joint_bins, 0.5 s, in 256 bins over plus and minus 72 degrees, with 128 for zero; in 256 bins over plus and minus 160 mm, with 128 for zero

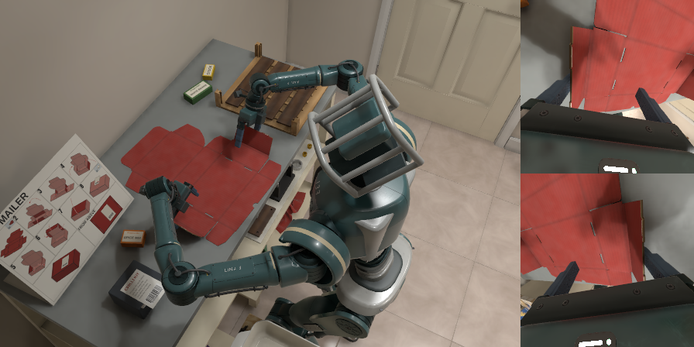R joints 87 47 -89 90 -76 73 -140, 510 -175 85, 0 38 -93, 1 -93 -38, 110. L joints 87 48 -89 90 -76 74 -140, 507 182 83, -1 -36 -93, -1 -93 36, 110. Torso joints 365. Base. Camera -162 762 1365, 34 -51 -79, -84 -55 0

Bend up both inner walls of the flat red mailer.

130 117 126 128 123 129 140 255 131 116 126 127 122 130 141 255 128 128 128 128
